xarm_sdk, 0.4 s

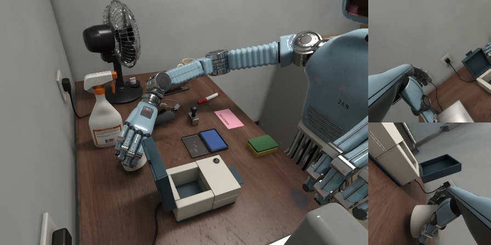R 761 -115 62, 43 0 -90, 39 90 19, 76, tips 16 41 128, 25 133 128, 6 134 127, -11 132 122, -27 132 106. L 531 293 353, 0 0 -100, -100 0 0, 108, tips 16 -23 126, 25 -155 127, 6 -155 127, -11 -156 122, -28 -156 103. Camera 815 378 572, -32 -72 -62, -93 37 5
right.set_servo_cartesian([761.1, -115.0, 62.0, 168.3, 22.8, 152.2])
right.set_gripper_position(599)
right.move_thumb(15.8, 40.6, 128.4)
right.move_index(25.1, 132.6, 127.7)
right.move_middle(6.3, 133.8, 127.3)
right.move_ring(-11.3, 132.1, 122.2)
right.move_little(-27.3, 132.0, 106.0)
left.set_servo_cartesian([530.7, 292.7, 353.4, 179.9, 0.0, -90.0])
left.set_gripper_position(850)
left.move_thumb(16.1, -22.7, 126.3)
left.move_index(24.9, -155.2, 127.3)
left.move_middle(6.5, -155.1, 127.3)
left.move_ring(-11.3, -155.9, 122.4)
left.move_little(-27.8, -155.8, 103.1)

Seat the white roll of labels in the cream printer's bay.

right.set_servo_cartesian([742.6, -118.7, 70.1, 165.7, 7.4, 142.9])
right.set_gripper_position(479)
right.move_thumb(15.9, 51.7, 129.2)
right.move_index(24.5, 121.7, 128.3)
right.move_middle(6.3, 127.7, 127.1)
right.move_ring(-11.3, 129.0, 122.2)
right.move_little(-27.3, 131.9, 106.0)
left.set_servo_cartesian([530.5, 292.6, 353.6, 180.0, 0.0, -90.0])
